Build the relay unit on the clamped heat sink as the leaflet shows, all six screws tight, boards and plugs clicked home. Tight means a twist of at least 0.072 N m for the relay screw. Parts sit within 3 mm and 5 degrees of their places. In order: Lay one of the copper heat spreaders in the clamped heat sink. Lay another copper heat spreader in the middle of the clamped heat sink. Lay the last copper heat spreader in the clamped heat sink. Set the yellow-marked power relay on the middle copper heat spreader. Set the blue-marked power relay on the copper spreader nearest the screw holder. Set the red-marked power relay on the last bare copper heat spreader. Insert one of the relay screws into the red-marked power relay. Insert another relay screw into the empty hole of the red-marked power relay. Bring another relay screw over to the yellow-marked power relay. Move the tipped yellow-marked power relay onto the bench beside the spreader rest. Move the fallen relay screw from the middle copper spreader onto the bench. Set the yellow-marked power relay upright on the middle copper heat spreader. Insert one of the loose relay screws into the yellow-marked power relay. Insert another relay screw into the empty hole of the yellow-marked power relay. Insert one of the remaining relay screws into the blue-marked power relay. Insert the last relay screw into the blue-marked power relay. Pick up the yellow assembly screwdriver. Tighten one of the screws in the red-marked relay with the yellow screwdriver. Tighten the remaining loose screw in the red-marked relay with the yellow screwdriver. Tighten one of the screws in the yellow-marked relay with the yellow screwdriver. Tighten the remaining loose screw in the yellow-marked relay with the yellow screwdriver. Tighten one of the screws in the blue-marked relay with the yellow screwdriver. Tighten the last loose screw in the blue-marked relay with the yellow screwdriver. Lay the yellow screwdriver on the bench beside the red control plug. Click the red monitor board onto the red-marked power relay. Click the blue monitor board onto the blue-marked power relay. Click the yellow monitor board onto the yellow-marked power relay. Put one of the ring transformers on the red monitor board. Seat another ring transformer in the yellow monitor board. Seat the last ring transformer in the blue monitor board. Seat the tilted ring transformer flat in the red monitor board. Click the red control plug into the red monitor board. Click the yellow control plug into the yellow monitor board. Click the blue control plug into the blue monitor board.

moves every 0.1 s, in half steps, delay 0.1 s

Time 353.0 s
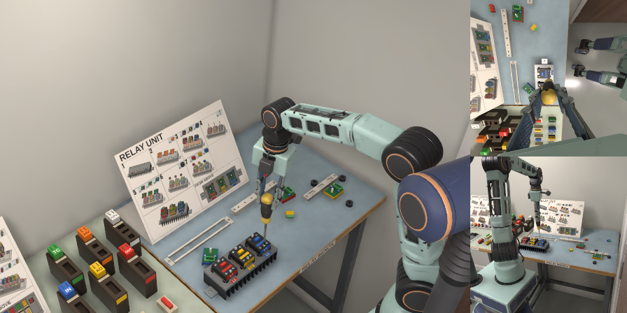C540 R531777531497600499581501442031e593685471

R500504502500606500500
R500502502500598500500
R500494502500562500500
R500486500500518500500
R500486498500462500500
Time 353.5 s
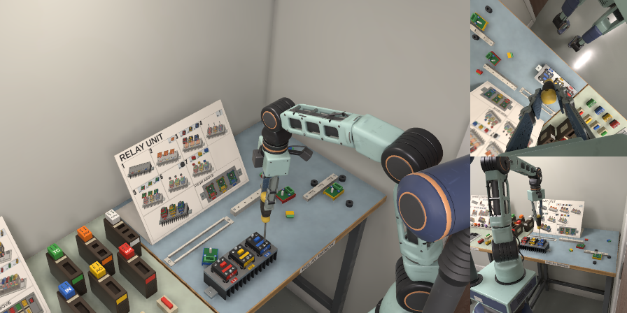C540 R531776531497600501519501402031e592685470

R499494496500418500500e498500500
R499500496500400500500
R501500496498396500500
R504500499498396500500
R502500498500396500500
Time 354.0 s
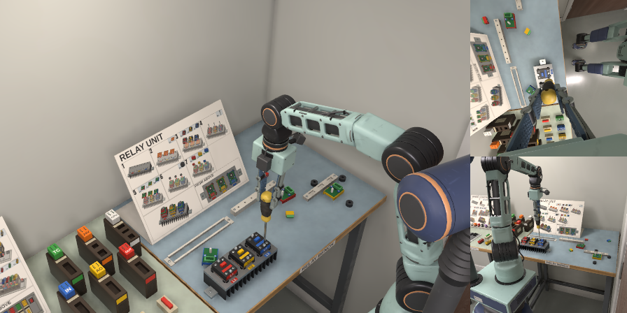C540 R531775530498600498584501445031e593685471

R503500496500398500500
R505500497500396500500
R504500499500394500500
R504500499500394500500
R504500501500394500500
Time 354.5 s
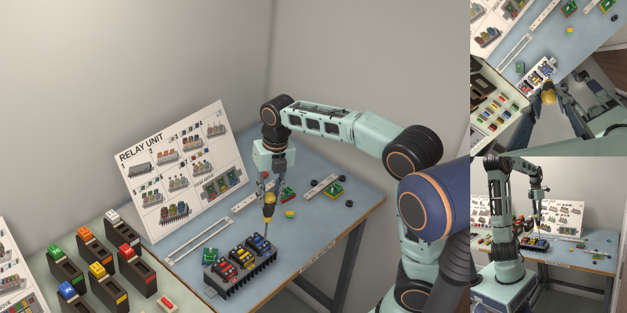C540 R532775530500600497592501538031e593685472

R504500503500396500500
R504500503500396500500
R504500503500398500500
R502500502500394500500
R502500502500394498500
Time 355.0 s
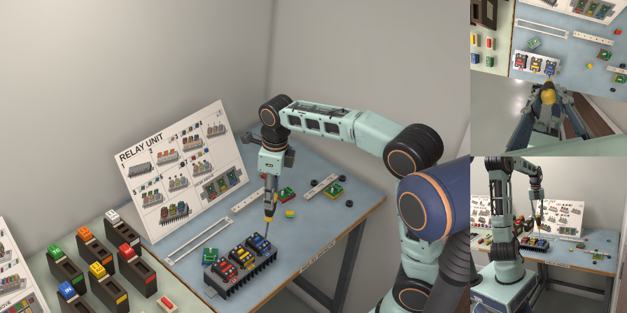C540 R533776530502600498520501598031e594685474

R501500504500396498500
R499500504500396500500
R499500504500394500500
R499500504500396500500e501500496
R499500504500396500500
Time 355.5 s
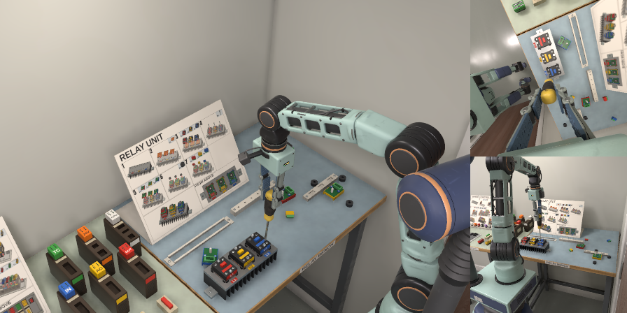C540 R533776531503600502429501571031e595685475

R498500502500396500500
R498500502500394500500
R496502501498402500500
R498508502500438500500
R500514502500478500500
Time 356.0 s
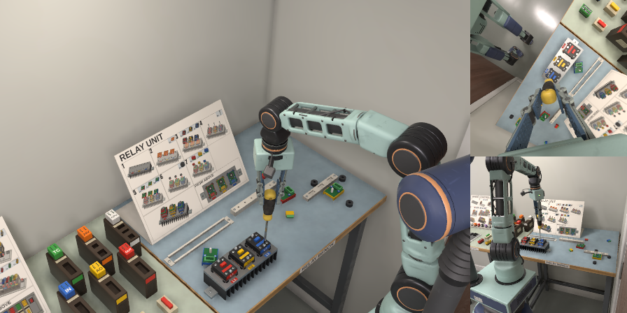C540 R532776532501600503401502487031e596685474

hold
hold
hold
R502506498500544500500
R502506498500588500500
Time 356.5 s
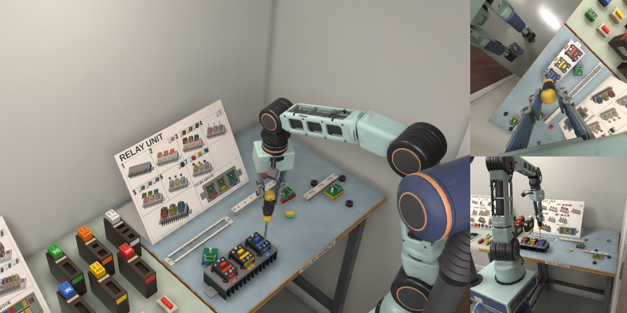C540 R533777532501600503401501486031e596685475

R503506496500604500500
R503506496500606500500
R503506496500608500500
R501506496500606500500
R501506496500608498500
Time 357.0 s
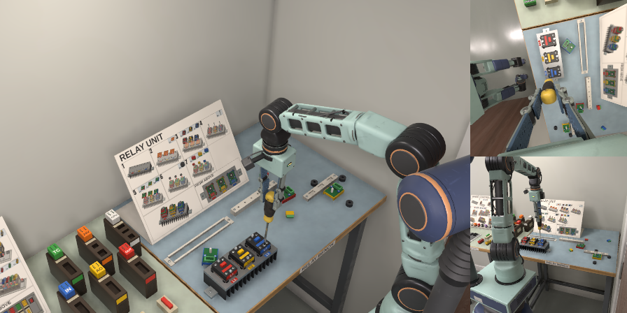C540 R533777531502600501432501574031e595685474

R499506496498606500500
R500506498498606500500
R499506496500606500500
R497506495500608498500e489502492
R496506497500606500500
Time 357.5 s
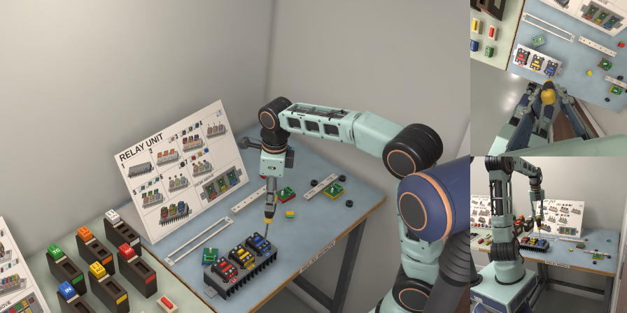C540 R533777530502600499523501597031e594685474

R496506497498608500500
R498506498500606500500
R496506497500606500500
R496504499500608500500
R496504501498608500500
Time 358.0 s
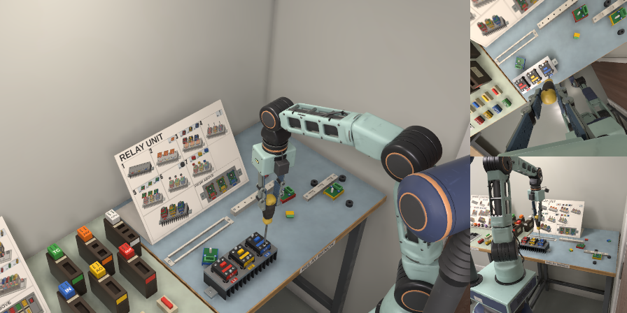C540 R532777530500600498593501536031e593686472

R498504502498608500500
R498504502500606500500
R498504502500610500500
R497504504500608500500
R497504504500608500500
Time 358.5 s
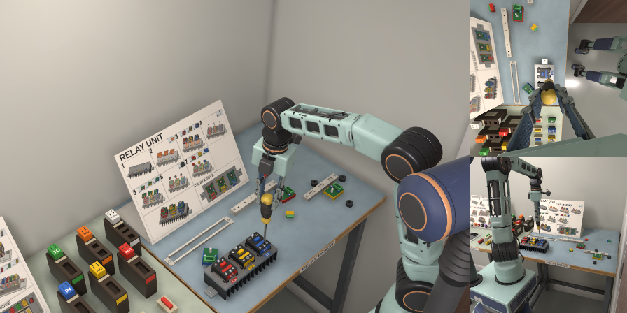C540 R531777531497600499581501442031e592685471

R499504504500608500500
R500502502500600500500e494500489
R500494502500564500500
R500486500500518500500
R500486498500462500500
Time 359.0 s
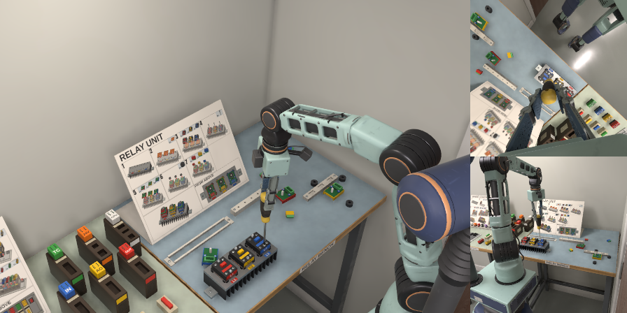C540 R531777531497600501519501402031e591685469

R500494498500418500500
R501500496500398500500
R501500496498396500500
R503500496498396500500
R503500496500394500500
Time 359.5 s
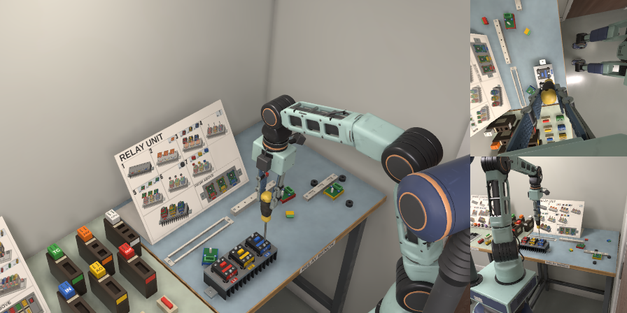C540 R531775530498600498583501445031e593685471

R503500496500396500500
R505500497500394500500
R504502499498394500500
R504500501498396500500
R504500501500394500500
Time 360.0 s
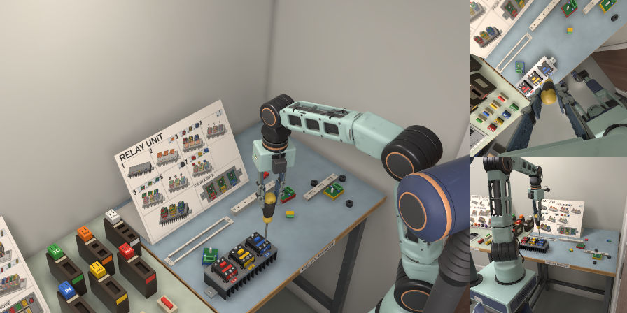C540 R532776530500600496593501538031e593685472

R504500501500396500500
R504500501500394500500
R501500504500396500500
R501500504500396500500e498500498
R502500502500394500500
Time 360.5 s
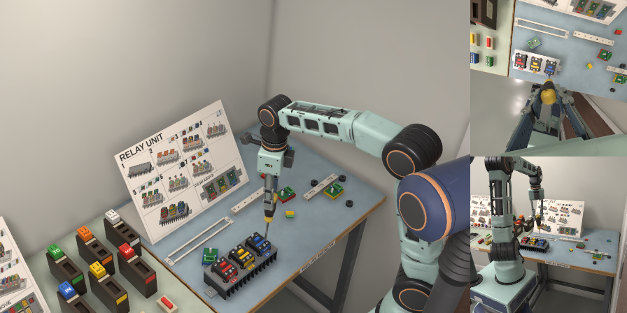C540 R533776530503600498520501598031e593685474

R502500502500396500500
R501498504500396500500
R501500506500396500500
R499500504500396500500
R499500504500394500500
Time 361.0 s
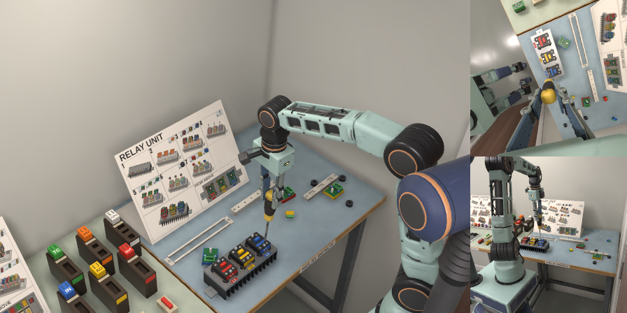C540 R533776532503600501430501571031e594685474

R498500502500394500500
R498500502500396500500
R496502501500402500500
R498508502500438500500
R500514502
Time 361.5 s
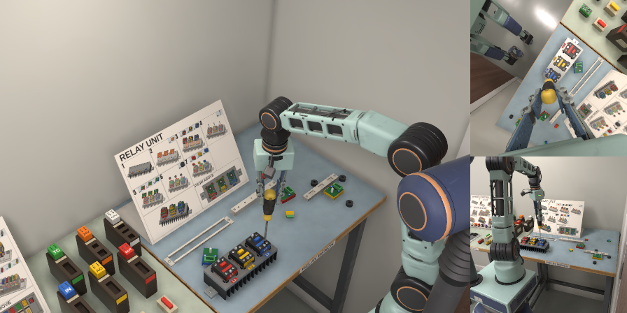C540 R533776532501600503401502487031e596685474

R500510500500496500500
hold
hold
R502506500500544500500
R502506498500588500500
